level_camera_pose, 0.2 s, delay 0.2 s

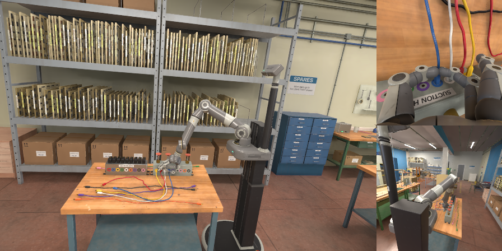R -103 866 1693, -36 93 -8, -92 -37 -13, 0, tips 0 -13 158, 30 94 177, 0 7 162, -30 95 176. Base. Camera 925, 2 24 97, 100 -8 0
R474716673464593492408463487000t500500500i500500500m500500500r500500500 B500500500

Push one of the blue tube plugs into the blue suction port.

R474716677463593494408463487000t500515490m500475482
